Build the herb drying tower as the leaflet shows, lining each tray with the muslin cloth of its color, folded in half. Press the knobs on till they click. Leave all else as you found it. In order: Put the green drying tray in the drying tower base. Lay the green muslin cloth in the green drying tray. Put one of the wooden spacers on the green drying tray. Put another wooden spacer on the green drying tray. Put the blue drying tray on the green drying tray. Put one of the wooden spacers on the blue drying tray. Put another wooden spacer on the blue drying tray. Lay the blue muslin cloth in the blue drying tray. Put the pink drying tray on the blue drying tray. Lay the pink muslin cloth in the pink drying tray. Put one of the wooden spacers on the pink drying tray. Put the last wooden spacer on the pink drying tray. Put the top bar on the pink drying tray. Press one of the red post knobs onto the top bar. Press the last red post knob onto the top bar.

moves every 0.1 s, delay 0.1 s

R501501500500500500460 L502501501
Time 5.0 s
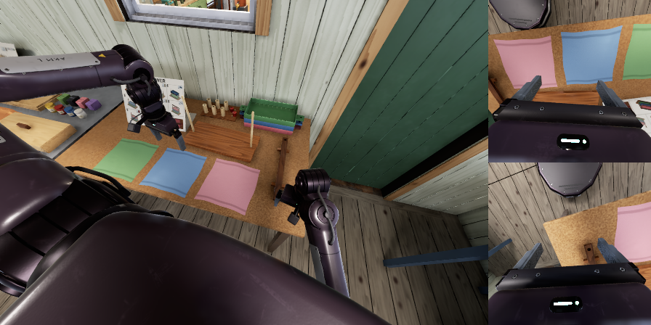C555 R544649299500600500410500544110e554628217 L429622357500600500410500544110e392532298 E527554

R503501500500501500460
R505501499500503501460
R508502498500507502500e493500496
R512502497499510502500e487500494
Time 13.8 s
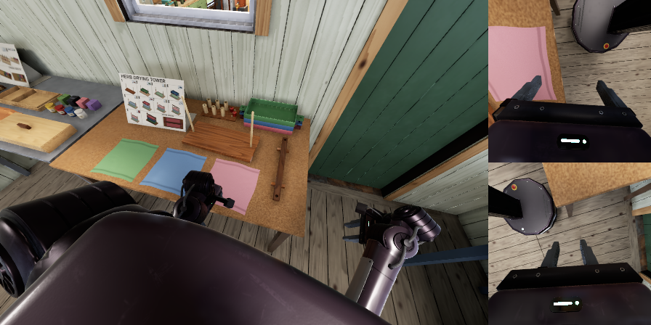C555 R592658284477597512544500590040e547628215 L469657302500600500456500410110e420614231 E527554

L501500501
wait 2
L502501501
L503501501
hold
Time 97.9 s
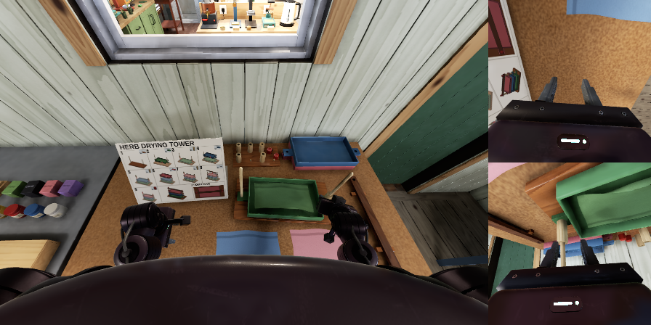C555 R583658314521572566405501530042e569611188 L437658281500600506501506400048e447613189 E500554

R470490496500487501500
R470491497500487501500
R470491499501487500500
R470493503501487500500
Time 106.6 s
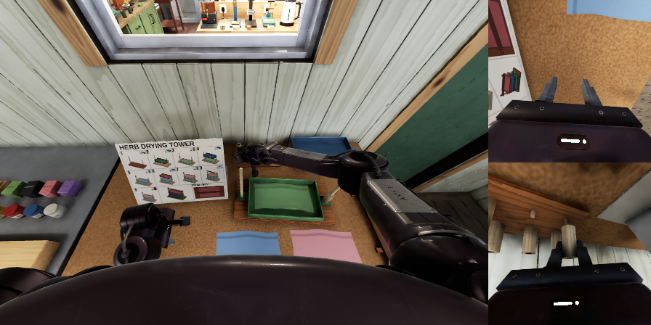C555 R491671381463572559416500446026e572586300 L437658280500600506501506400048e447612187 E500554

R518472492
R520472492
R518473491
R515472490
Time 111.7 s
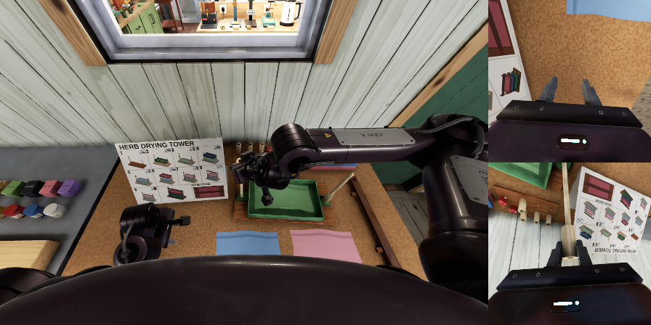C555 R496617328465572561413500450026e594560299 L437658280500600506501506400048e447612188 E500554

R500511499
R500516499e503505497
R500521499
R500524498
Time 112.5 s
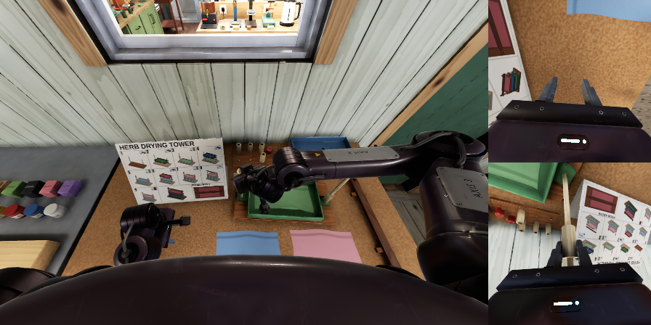C555 R496635328465572561413500450026e596568296 L437658280500600506501506400048e447612188 E500554

R500525498e498503500
R500525499e496504501
R500526498e495504502
R500526498e494504503
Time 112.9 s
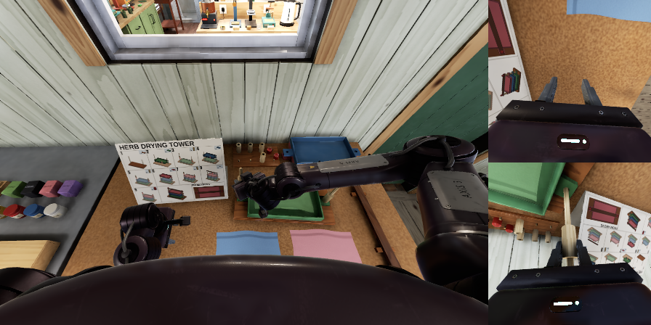C555 R496646328465572560413500450026e596570296 L437658280500600506501506400048e447612188 E500554

R501525499
R501526499
R500526499
R500525498e490508503
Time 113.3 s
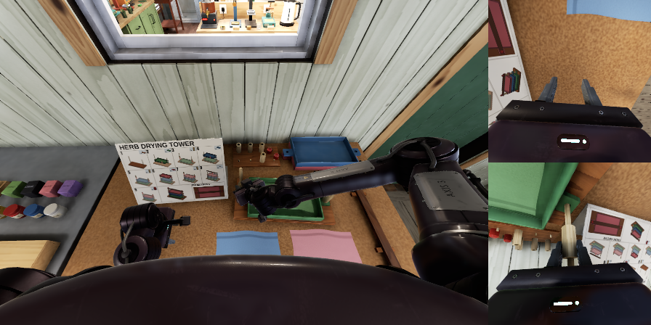C555 R496658328465572560414500450026e593573297 L437658280500600506501506400048e447612188 E500554

R500522498e490507503
R500518499e491507502
R500513499e494505501
R500508498e496503501
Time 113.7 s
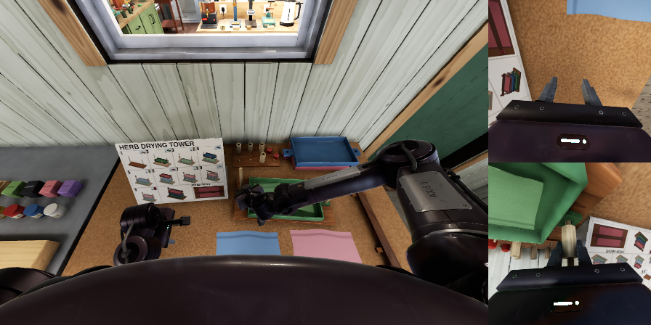C555 R496668327465572560414500450026e588576298 L437658280500600506501506400048e447612188 E500554

hold
hold
hold
R500499499500500500514
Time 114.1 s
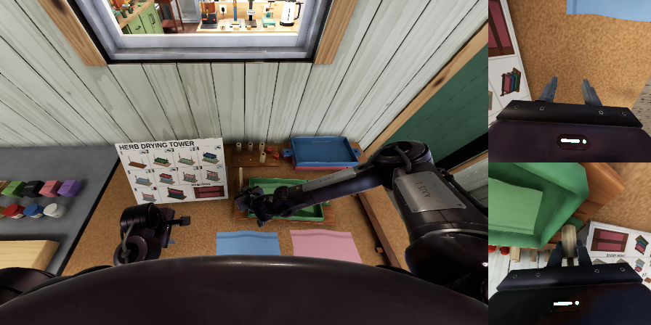C555 R496671327465572560414500450026e587577298 L437658280500600506501506400048e447612188 E500554

hold
hold
hold
hold
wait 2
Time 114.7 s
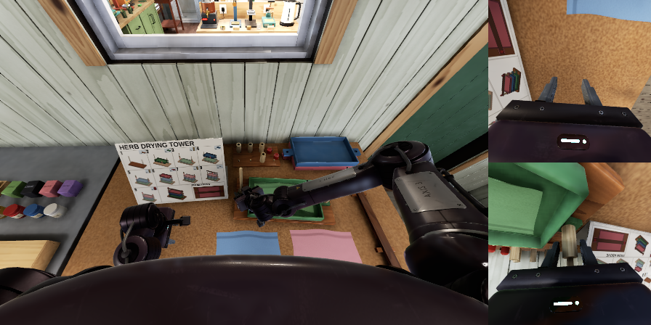C555 R496671327465572560414500450040e587577298 L437658280500600506501506400048e447612188 E500554

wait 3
Re505506495
Re512516487
Re515523481
Re515525478
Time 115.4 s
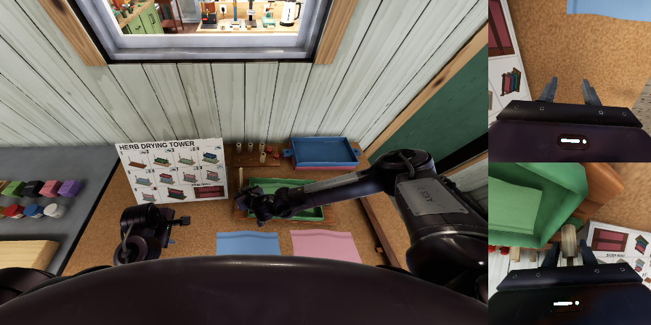C555 R496671327465572560414500450040e590580296 L437658280500600506501506400048e447612188 E500554

R500500499500500500500e513525477
Re510524476
Re508523476
Re507522475
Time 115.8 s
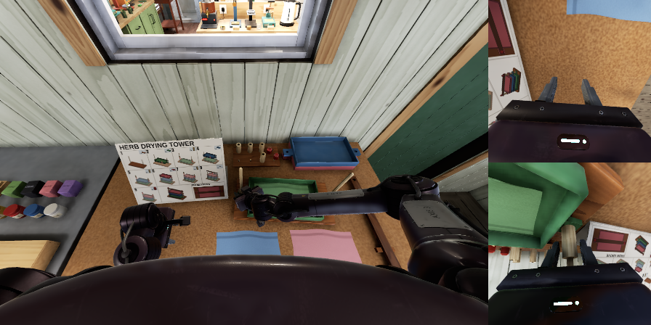C555 R496671327465572560414500450040e595592286 L437658280500600506501506400048e447612188 E500554

Re505522475
Re503521475
Re501520474
R500499499e499520473
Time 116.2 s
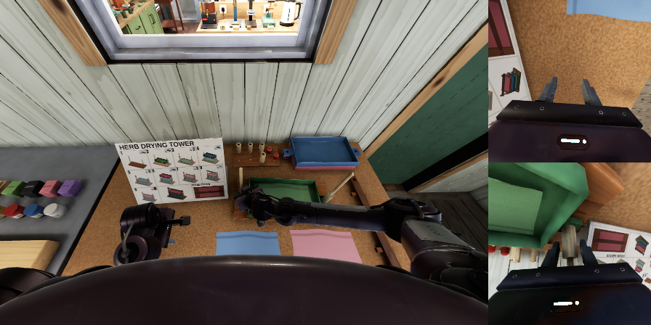C555 R496671327465572560414500450040e598601275 L437658281500600506501506400048e447612188 E500554

Re497520473
Re495519473
Re493518472
Re491518472
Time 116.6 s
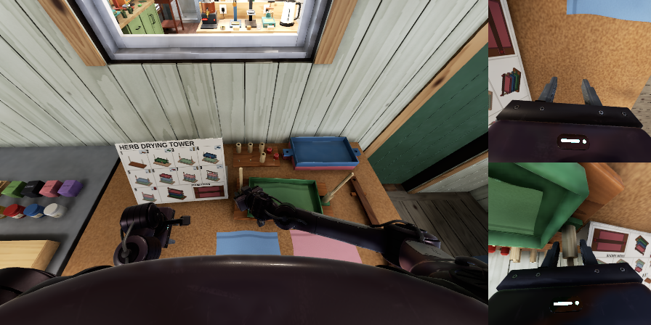C555 R496671327465572560414500449040e597610262 L437658281500600506501506400048e447612188 E500554

R501497498e494512477
R503493495e501503487
R506488490
R509483485
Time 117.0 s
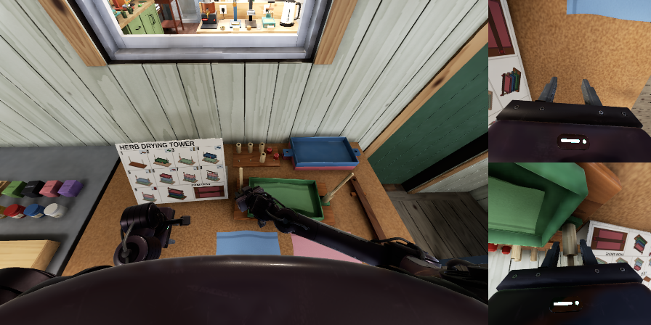C555 R497669326465572560414500450040e595615253 L437659281500600506501506400048e447612188 E500554

R511482482499502500500
R513483482497505501500
R515487484495508502500
R515493488494511502500
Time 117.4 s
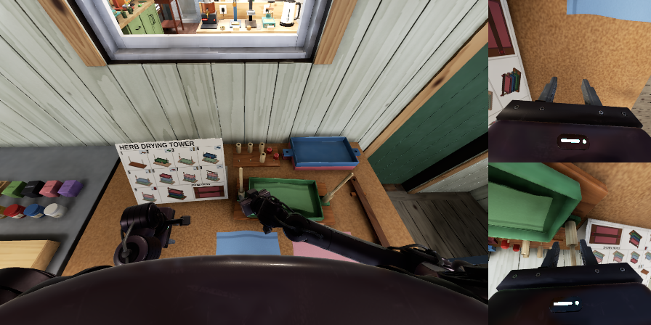C555 R502662319467574559411497454040e601612249 L437658281500600506501506400048e447612188 E500554

R515498490493513502500
R515498491492514502500
R515498490492514502500
R515498490493513503500
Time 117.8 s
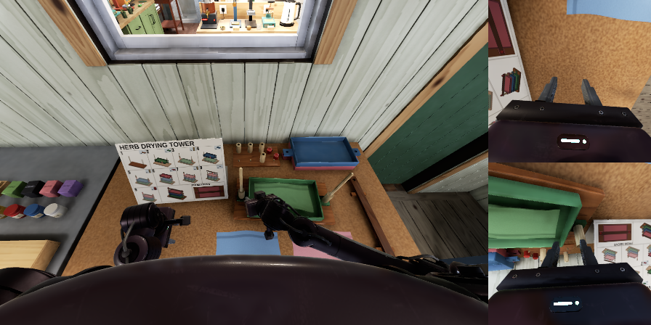C555 R509660315476579556404490473040e602611244 L437658281500600506501506400048e447612188 E500554

R515498490493513503500
R515498490492513502500
R514498490492513502500
R514498490493513502500
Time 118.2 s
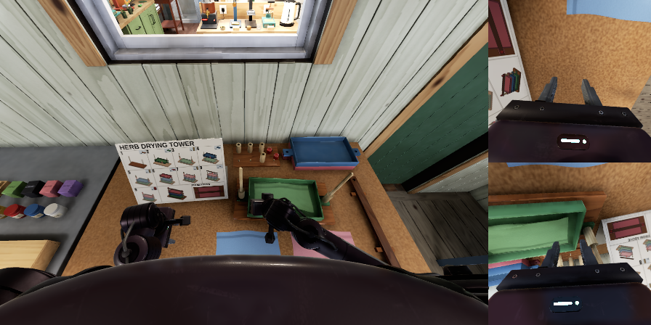C555 R516659311484585550401484495040e601613235 L437658281500600506501506400048e447612188 E500554

R515498490493513502500
R515498490492513503500
R515498489492514503500
R515497489493513502500
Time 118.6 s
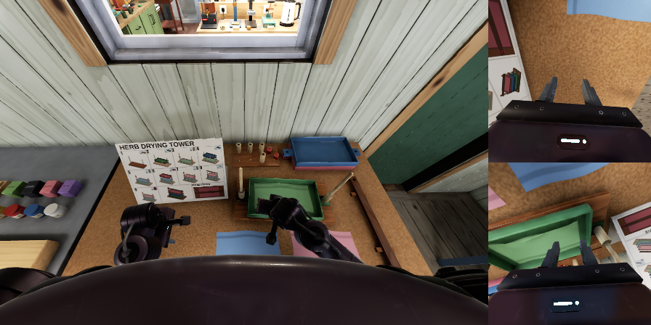C555 R522659306489590543403480517040e595616222 L437658281500600506501506400048e447612188 E500554

R515498491493513502500
R514498491492513502500
R512499491493513502500
R511500493494514503500
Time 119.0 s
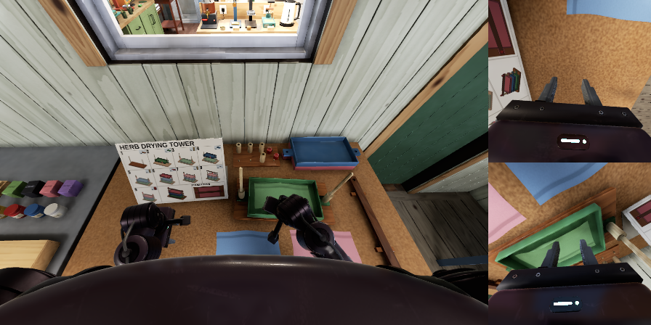C555 R529658302493594534410480538040e585618212 L437659281500600506501506400048e447613189 E500554

R511500494495515504500
R511500494495514504500
R510500495496514504500
R510500495495514504500
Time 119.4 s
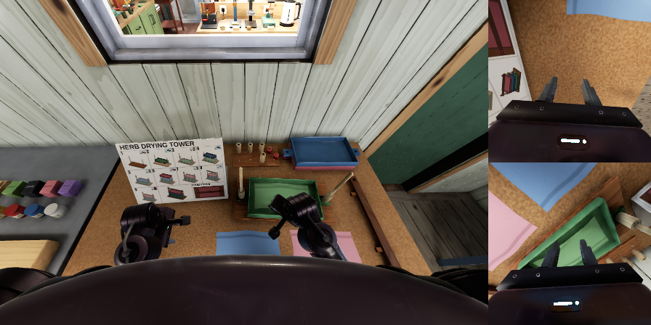C555 R534658300494596527421479558040e578619206 L437658281500600506501506400048e447613189 E500554

R510500495495514504500
R510501495495514504500
R510500495495514503500e482501494
R510500495495514503500e483501495
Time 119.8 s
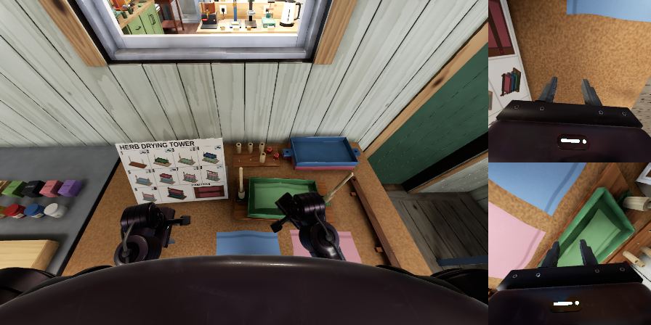C555 R538659298493598521438480575040e570619202 L437659281500600506501506400048e447613189 E500554

R510501495495514504500e484501497
R510501495495514504500e484501498
R509500495495514504500e485500499
R509500495495514504500e486500500
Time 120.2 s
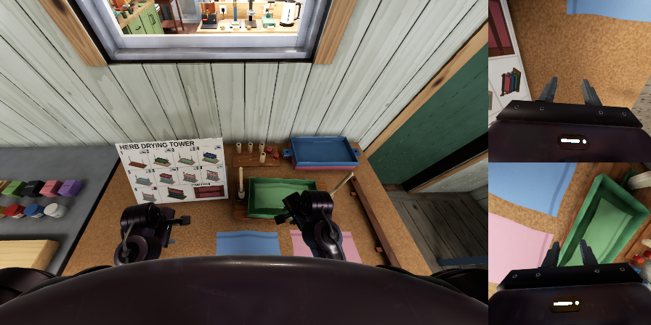C555 R543659296491599515457483589040e561620200 L437658281500600506501506400048e447613189 E500554

R509500495495514504500
R510500495495514504500
R510500495496514504500
R510500495495514504500
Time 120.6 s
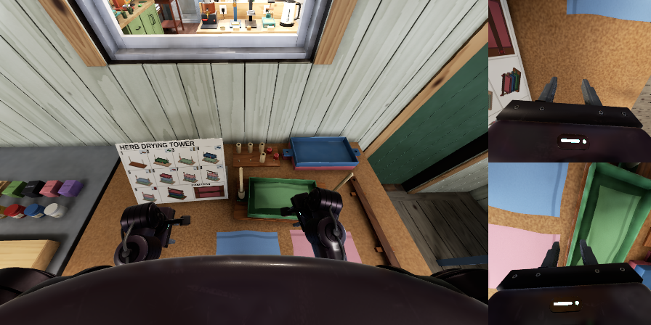C555 R547659294487599509478488597040e554620201 L437659281500600506501506400048e447613189 E500554

R509500496495512503500
R507500496496511503500
R506500497497509502500
R504500498498506501500
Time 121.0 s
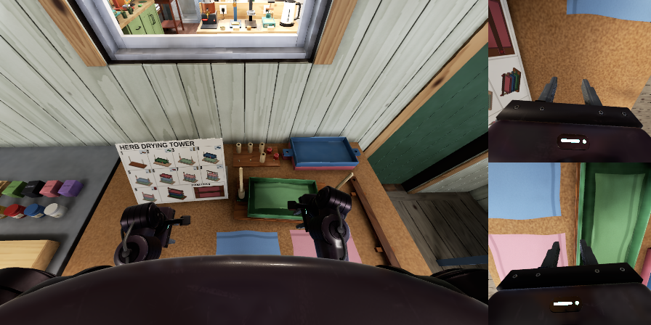C555 R550659293483598506497494600040e549620202 L437659281500600506501506400048e447613188 E500554

R503500498499503501500
hold
hold
hold
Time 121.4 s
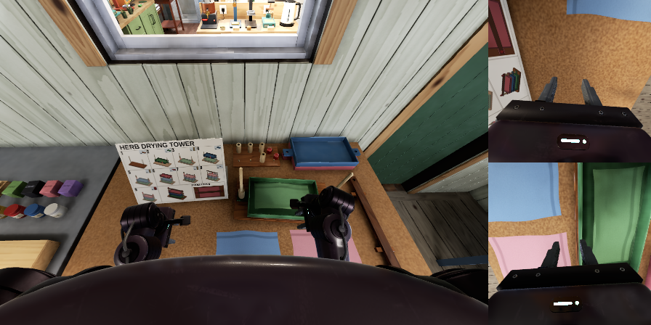C555 R551660292482598505501495600040e548620203 L437659281500600506501506400048e447613189 E500554

hold
hold
R499500500
hold
R500500499
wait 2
B500497500
